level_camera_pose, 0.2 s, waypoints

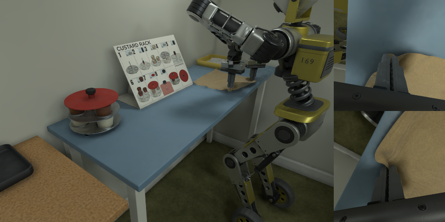R 512 450 1278, 0 100 0, -99 0 -12, 2. L 333 421 1100, 0 100 0, -79 0 61, 2. Base. Camera 463, 0 46 89, 100 0 0
R628613569500600500401500488002 L583605525500600500421500561002 B500500500

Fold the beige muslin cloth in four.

R628613569500600500401500488000 L583606525501600500421500561005
